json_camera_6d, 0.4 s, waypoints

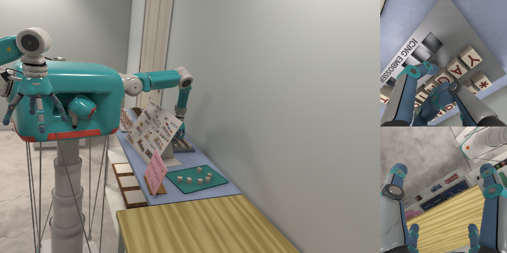R -432 -20 804, -15 93 34, 80 -8 59, 126, tips 0 -73 123, 72 0 123, 0 72 123, -72 0 123. L -87 83 1895, -13 93 35, -40 -37 84, 0, tips 0 -24 80, 20 0 123, 0 5 97, -19 0 124. Base. Camera 759, 15 -93 -34
{"right": {"position": [-0.432, -0.020, 0.804], "rotation": [-0.578, -0.360, 0.733, 0.802, -0.083, 0.592], "gripper": 0.126, "thumb": [0.000, -0.073, 0.123], "index": [0.072, 0.000, 0.123], "middle": [0.000, 0.072, 0.123], "ring": [-0.072, 0.000, 0.123]}, "left": {"position": [-0.087, 0.083, 1.895], "rotation": [-0.908, 0.033, -0.418, -0.400, -0.366, 0.840], "gripper": 0.000, "thumb": [0.000, -0.024, 0.080], "index": [0.020, 0.000, 0.123], "middle": [0.000, 0.005, 0.097], "ring": [-0.019, 0.000, 0.124]}, "base": [0.000, 0.000, 0.000]}

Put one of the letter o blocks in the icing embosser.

{"right": {"position": [-0.432, -0.020, 0.804], "rotation": [-0.578, -0.361, 0.732, 0.802, -0.083, 0.592], "gripper": 0.126, "thumb": [0.000, -0.073, 0.123], "index": [0.072, 0.000, 0.123], "middle": [0.000, 0.072, 0.123], "ring": [-0.072, 0.000, 0.123]}, "left": {"position": [-0.076, 0.059, 1.881], "rotation": [-0.915, 0.026, -0.403, -0.384, -0.366, 0.848], "gripper": 0.000, "thumb": [0.000, -0.024, 0.084], "index": [0.020, 0.000, 0.123], "middle": [0.000, 0.012, 0.085], "ring": [-0.020, 0.000, 0.123]}, "base": [0.000, 0.000, 0.000]}
